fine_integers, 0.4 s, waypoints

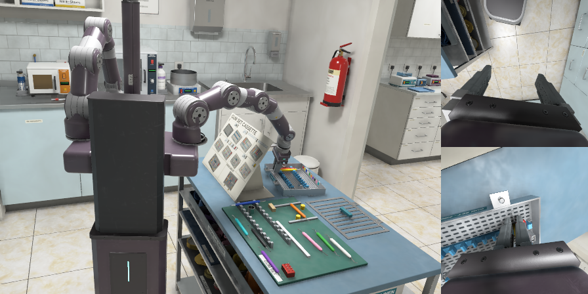R 413 -621 33, 31 4 -95, 94 14 31, 11. L 386 148 199, 0 0 -100, 0 100 0, 94. Base. Camera -1231 -185 776, 93 -9 -36, -7 -100 7
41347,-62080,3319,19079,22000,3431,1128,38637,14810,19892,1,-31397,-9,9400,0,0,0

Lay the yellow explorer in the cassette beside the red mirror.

41317,-62104,3136,19115,22009,3429,21,38639,14771,19905,-1,-31412,-17,9400,2,-4,0
